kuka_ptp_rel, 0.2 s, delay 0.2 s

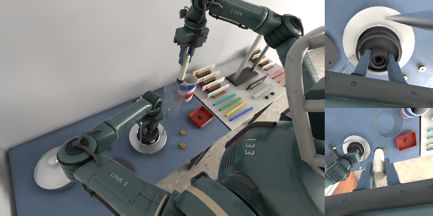R joints 114 22 -91 79 -69 101 -120, 486 -85 420, 0 0 -100, -1 -100 0, 25. L joints 78 28 -96 97 -103 80 -109, 445 85 113, 1 1 -100, 1 -100 -1, 35. Torso joints 406. Base. Camera 122 315 766, 47 -43 -77, -56 -82 11

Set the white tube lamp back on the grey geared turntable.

R: GRIP(14.8)
L: PTP_REL {A1 0.08, A2 0.04, A3 0.05, A4 0.10, A5 0.05, A6 0.08, A7 0.03}
L: GRIP(27.1)
